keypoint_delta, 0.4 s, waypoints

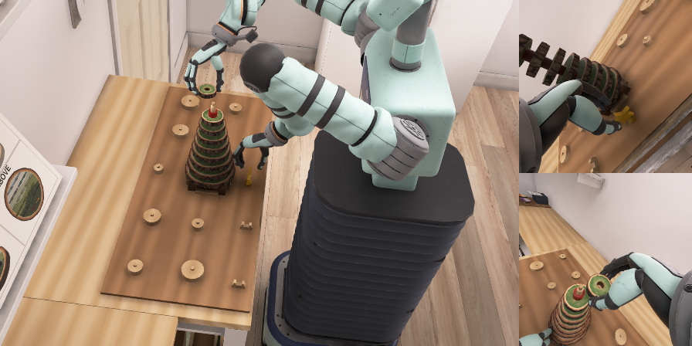R -45 790 1022, 12 91 -39, -95 -1 -31, 41, tips 13 11 105, 20 65 106, 6 64 106. L 80 997 988, -2 99 -11, 99 0 -15, 34, tips 13 -16 105, 18 -62 106, 3 -62 105. Base. Camera 1083, 7 72 69, 99 -10 0

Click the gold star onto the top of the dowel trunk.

R499500499496501499504501502t500502500i500499500m500498500 L499501499504499499495499500t500501500 B500500500
